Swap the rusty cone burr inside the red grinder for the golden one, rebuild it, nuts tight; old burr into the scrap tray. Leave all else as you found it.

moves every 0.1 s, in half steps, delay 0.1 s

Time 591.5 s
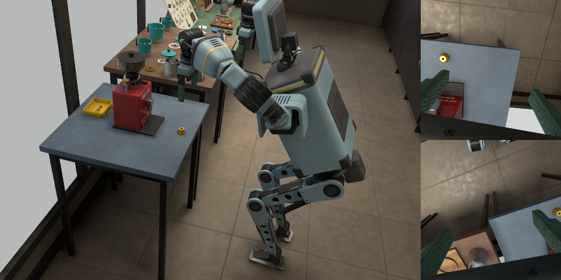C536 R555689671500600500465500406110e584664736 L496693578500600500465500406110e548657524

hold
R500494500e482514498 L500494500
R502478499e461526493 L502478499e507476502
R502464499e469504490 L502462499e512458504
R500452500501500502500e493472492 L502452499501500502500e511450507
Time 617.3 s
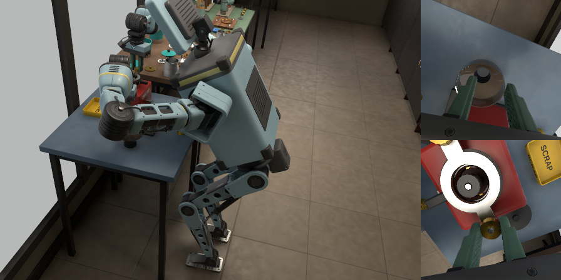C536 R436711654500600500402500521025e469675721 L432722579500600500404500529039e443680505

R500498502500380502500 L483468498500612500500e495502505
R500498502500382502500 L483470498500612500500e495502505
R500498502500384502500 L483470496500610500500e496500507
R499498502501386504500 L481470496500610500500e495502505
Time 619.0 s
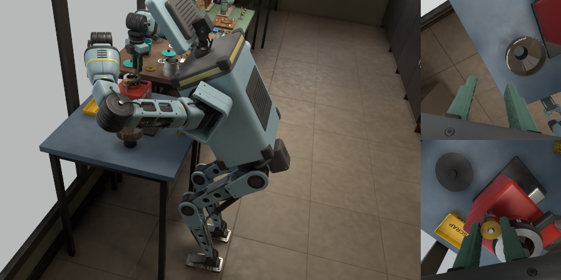C536 R436711654501600500570499429025e465687719 L418703576500600500580500560039e441676509

R500500500500584500500
R502500500500612500500
R502500500500618500500e507480504
R500500500500620498500
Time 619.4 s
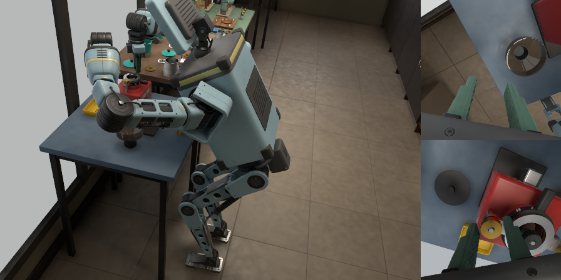C536 R436711654500600500514500401033e466682720 L418703576500600500580500560039e441676509

R500500500498620499500
R500500500498620500500e510476506
R500500500500620498500
R500500500500618498500
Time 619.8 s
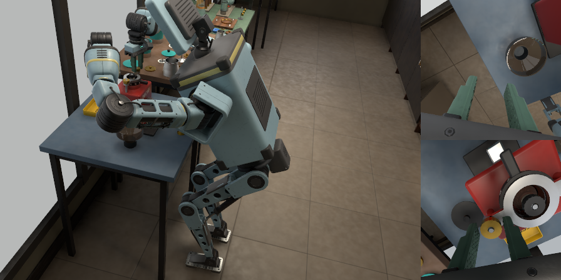C536 R436711654500600500431500427033e468678721 L418703577500600500580500560039e441676509

R500502500500618498500e509478502
R500500500500620500500
R500498500500620500500
R500500500498618500500e511476502
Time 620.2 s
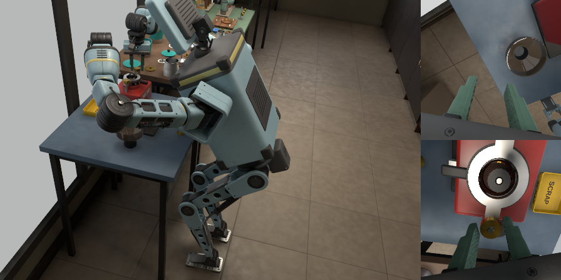C536 R436711654500600500400500508033e470673721 L418703576500600500580500560039e441676509

R500500500500620500500
R500500500500620498500
R500500500500618498500e512472499
R500500500500618500500
